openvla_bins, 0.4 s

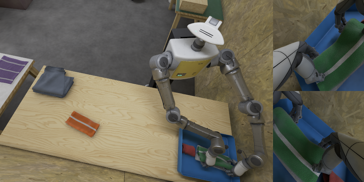R 535 522 1003, -2 27 96, -8 96 -27, 45, tips 14 21 134, 25 82 135, 6 82 135, -12 81 132. L 700 575 991, -3 27 96, 53 -81 24, 45, tips 14 -20 134, 25 -82 136, 6 -81 136, -11 -82 132. Base. Camera 1150, 8 -42 -90

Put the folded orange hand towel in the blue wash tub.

126 131 124 124 126 128 76 129 132 127 128 124 128 128 126 127 128 125 128 127 131 124 125 126 129 111 128 128 128 128 128 128 128 128 128 128 128 128 128 128 128
